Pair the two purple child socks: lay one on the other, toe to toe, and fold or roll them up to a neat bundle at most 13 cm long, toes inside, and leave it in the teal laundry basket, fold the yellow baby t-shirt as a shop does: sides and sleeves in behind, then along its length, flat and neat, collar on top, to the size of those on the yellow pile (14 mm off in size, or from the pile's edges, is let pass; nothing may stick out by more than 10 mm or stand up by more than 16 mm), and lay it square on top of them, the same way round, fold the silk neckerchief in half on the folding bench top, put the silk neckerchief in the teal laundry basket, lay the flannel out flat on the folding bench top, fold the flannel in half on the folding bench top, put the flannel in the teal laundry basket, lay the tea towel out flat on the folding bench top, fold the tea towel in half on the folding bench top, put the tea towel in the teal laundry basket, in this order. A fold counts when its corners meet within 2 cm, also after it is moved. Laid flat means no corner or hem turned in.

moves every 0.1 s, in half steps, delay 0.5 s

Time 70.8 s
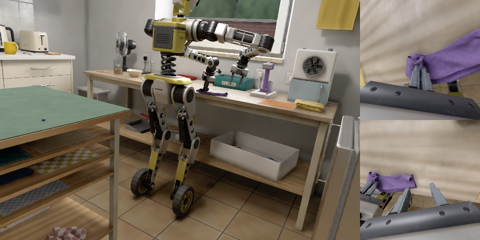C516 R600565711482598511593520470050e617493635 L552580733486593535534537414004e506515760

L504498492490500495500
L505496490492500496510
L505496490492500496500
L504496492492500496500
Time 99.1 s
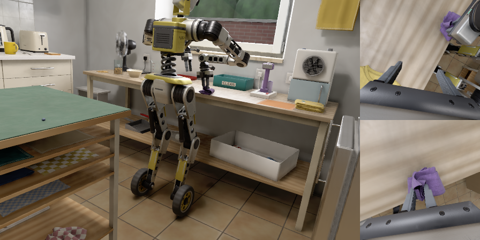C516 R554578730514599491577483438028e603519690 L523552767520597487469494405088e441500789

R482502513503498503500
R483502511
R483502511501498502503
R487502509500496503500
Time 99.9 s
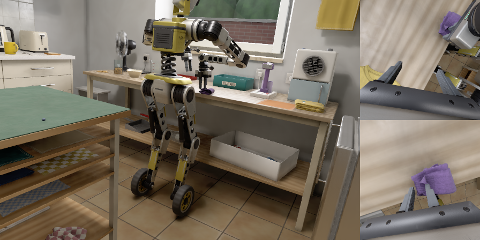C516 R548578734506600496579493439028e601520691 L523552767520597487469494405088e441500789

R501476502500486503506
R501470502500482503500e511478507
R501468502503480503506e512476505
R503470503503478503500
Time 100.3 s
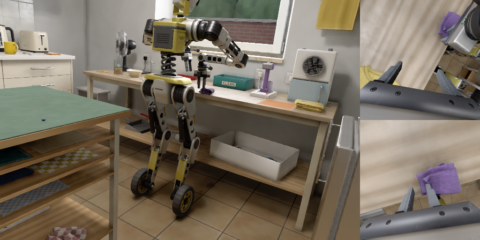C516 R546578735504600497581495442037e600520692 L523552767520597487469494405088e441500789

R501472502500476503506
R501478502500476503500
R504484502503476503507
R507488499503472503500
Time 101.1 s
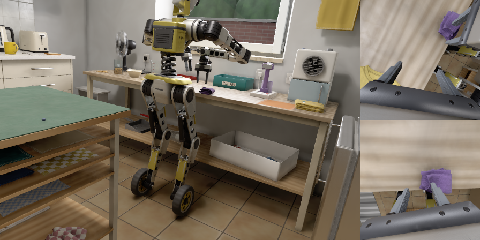C516 R546567736500600500595500467062e605513693 L523552767520597487469494405088e441500789

R518490493501464502508
R519492492503464500500
R519492492504464502507
R518492490504464502500
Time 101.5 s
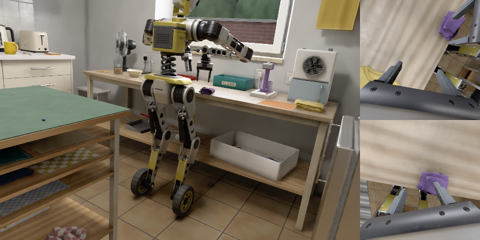C516 R549564735497600502600503491077e608510690 L523552767520597487469494405088e441500789

R519494492504462502507
R519494492504462502500
R521494490503464500506
R521494490503468500500e513478481
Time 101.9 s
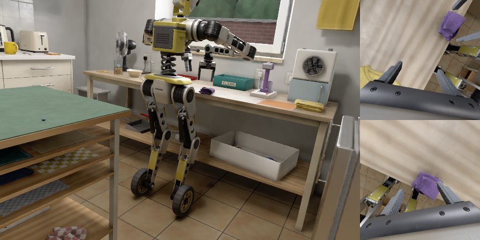C516 R553562733495600503597504522092e611507685 L523552767520597487469494405088e441500789

R516496491503470500504e511482482
R515496493503474500500
R512496495503480500500
R509496495503486500500
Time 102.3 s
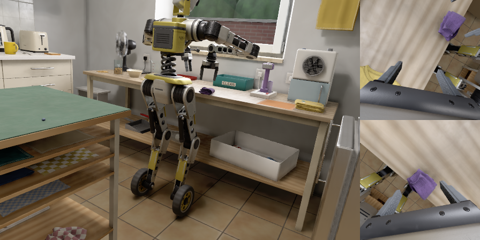C516 R557561731493600505588504548105e614504680 L523552767520597487469494405088e441500789

R505498496501490502500
hold
hold
hold
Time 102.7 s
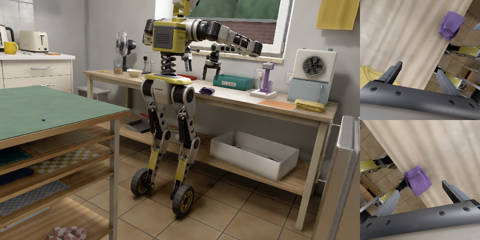C516 R560560730492600505578503563109e616501676 L523552767520597487469494405088e441500789

R508498512500508497500
R515494524502514496500
R521490534502520496500
R522490539502524496500
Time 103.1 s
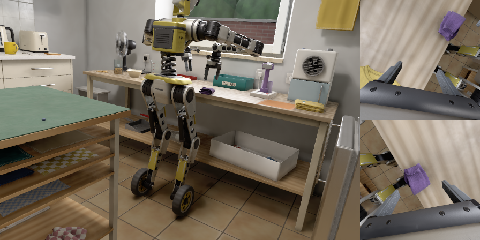C516 R561559729491599506574503568109e617501675 L523552767520597487469494405088e441500789

R525490545503526495500
R530488551506528495500
R532488554506530495500
R535488557508532494500
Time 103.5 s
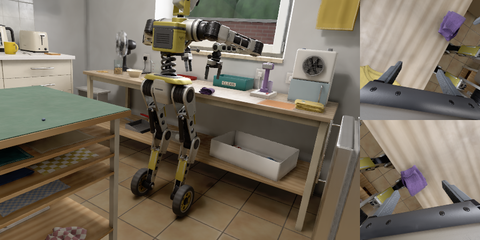C516 R564558734494600507580501561109e616500677 L523552767520597487469494405088e441500789

R536488561508534494500
R537488563509534495500
R537488563512534495500e491490526
R539488564512534495500
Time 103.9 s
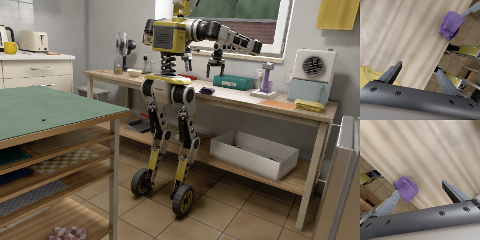C516 R571556746500599511592495540109e615499681 L523552767520597487469494405088e441500789

R539490564512534495500
R539492564513532497500
R537492563514530498500
R538494560514528498500
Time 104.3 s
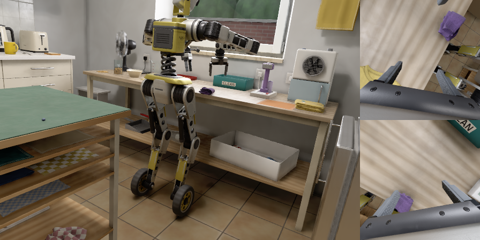C516 R578553757507598517598490518109e613498687 L523552767520597487469494405088e441500789

R536496558514524498500
R534498555514522498500
R534498555514520498500
R534500555514520498500
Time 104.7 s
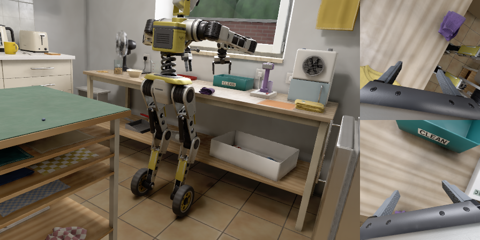C516 R587551771514596523599488492109e610498693 L523552767520597487469494405088e441500789

R535504557517520499500e483498523
R538506560518518500500
R539504559518518500500
R536508558517516499500
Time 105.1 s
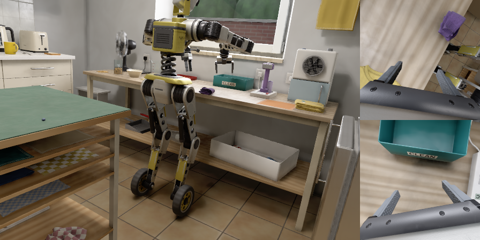C516 R594551784519594530596488474109e606499699 L523552767520597487469494405088e441500789

R535510557517516499500
R532510554517514499500
R530510548516512500500
R525510542513510500500
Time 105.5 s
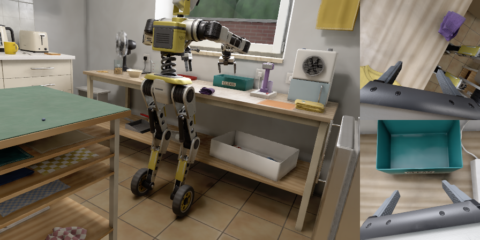C516 R603552796524589538591493459109e602499704 L523552767520597487469494405088e441500789

R519512531510506499500
R514514522507504499500
R510518515
R505522509
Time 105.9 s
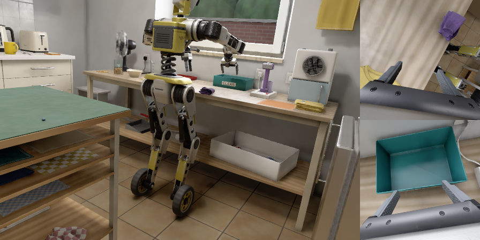C516 R610554808529584545586498449109e594501711 L523552767520597487469494405088e441500789

R502528506
R504532505
R504532505
R503530503
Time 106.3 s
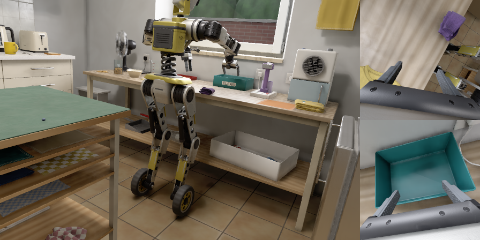C516 R613557813531582548584500446109e588502715 L523552767520597487469494405088e441500789

R501524504
R500516503
R501508502
hold
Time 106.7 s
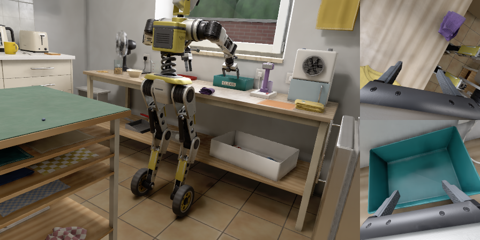C516 R614564814531582548584500446109e583504718 L523552767520597487469494405088e441500789

hold
R500498500
hold
hold
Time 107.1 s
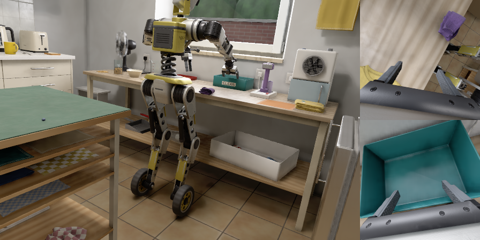C516 R614568814531582548584500446109e577504721 L523552767520597487469494405088e441500789

R497500497
R495500494
R495502491498500501500
R494502490
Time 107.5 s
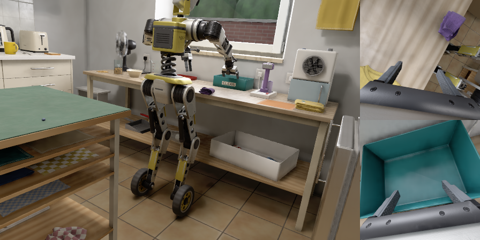C516 R614568815531582548584500446109e577504721 L523552767520597487469494405088e441500789

R494500490498500501500
R494500490
R495500491498500501500
hold
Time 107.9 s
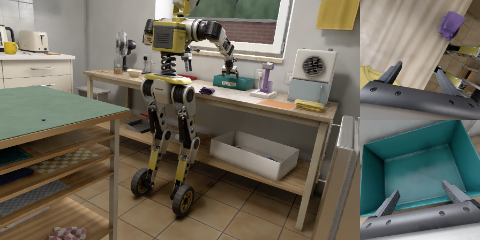C516 R613568813531582548584500446109e581505719 L523552767520597487469494405088e441500789

R499502498
hold
hold
hold
